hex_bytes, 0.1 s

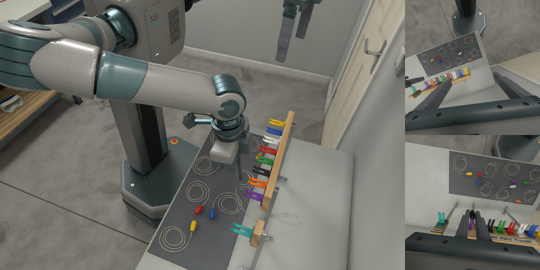R 81 612 407, 16 98 -6, 38 0 93, 16. L 234 408 697, 0 100 0, 55 0 83, 128. Camera 1697, -1 74 67, 100 1 0

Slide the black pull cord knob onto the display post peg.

7FC704803800800800FFB800800800800800800000
